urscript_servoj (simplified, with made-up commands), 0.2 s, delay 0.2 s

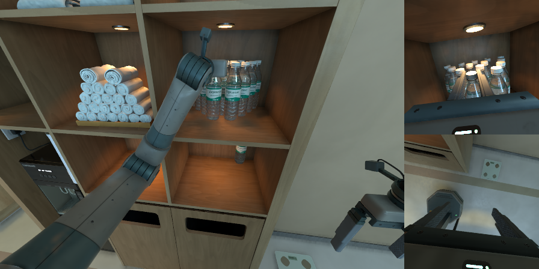R joints -21 114 20 138 -77 72 -125, 383 -385 1074, 0 0 -100, 0 -100 0, 128. L joints 74 2 -30 102 2 -82 29, 799 23 1461, 99 -17 0, -17 -99 0, 32. Torso joints 756. Base. Head 6 29. Camera 146 7 1508, 87 9 -48, 10 -99 0
right: servoj([-0.3704, 1.9955, 0.3506, 2.4093, -1.3398, 1.2497, -2.1865])
right: rq_move(0)
left: servoj([1.2856, 0.0418, -0.5314, 1.7848, 0.0404, -1.4327, 0.5145])
left: rq_move(192)
set_torso([0.756])
set_base([0.000, 0.000, 0.0000])
set_head([0.1009, 0.5008])

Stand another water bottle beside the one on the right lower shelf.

right: servoj([-0.3673, 1.9932, 0.3494, 2.4115, -1.3404, 1.2515, -2.1857])
left: servoj([1.3076, 0.0379, -0.5229, 1.7979, 0.0566, -1.4608, 0.5071])
left: rq_move(204)
set_base([0.000, 0.000, -0.0002])
